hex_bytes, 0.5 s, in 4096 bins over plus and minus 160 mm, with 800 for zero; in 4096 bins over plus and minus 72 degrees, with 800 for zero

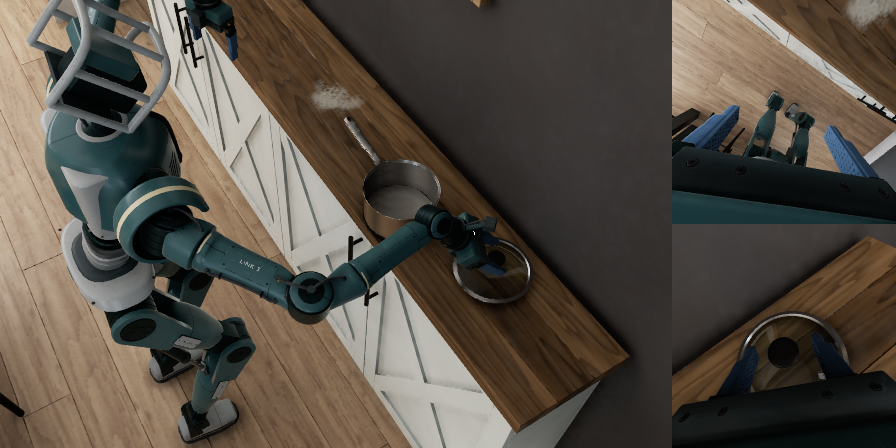R 345 1311 885, 73 68 6, 7 1 -100, 68. L -292 1122 1366, 0 100 0, 77 0 -63, 110. Camera 2298, 0 80 60, 100 0 0

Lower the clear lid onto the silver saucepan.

7D77F2886800800800C84800800800800800800000
